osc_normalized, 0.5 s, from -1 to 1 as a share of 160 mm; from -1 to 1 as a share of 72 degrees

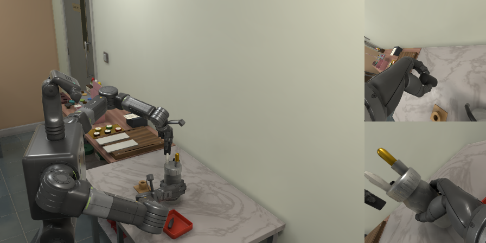R 449 237 100, 23 96 -18, 97 -23 0, 73, tips 15 3 124, 21 91 125, 4 92 125, -13 93 121, -28 91 108. L 449 401 211, 0 0 -100, -37 -93 0, 26, tips 15 -26 124, 24 -66 125, 6 -67 125, -10 -43 56, -22 -42 51. Base. Camera 203 -1186 1021, 18 90 -39, 98 -19 2

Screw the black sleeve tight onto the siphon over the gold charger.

[0.002, 0.000, -0.001, 0.000, 0.000, 0.000, -0.21, 0.000, 0.000, 0.000, 0.000, 0.000, 0.000, 0.000, 0.000, 0.000, 0.000, 0.000, 0.000, 0.000, 0.000, 0.000, 0.037, -0.449, 0.523, -0.001, 0.002, 0.439, 0.76, 0.000, 0.000, 0.000, 0.000, 0.000, 0.000, 0.000, 0.000, 0.000, 0.000, 0.000, 0.000, 0.000, 0.000, 0.000, 0.000, 0.000, 0.000]
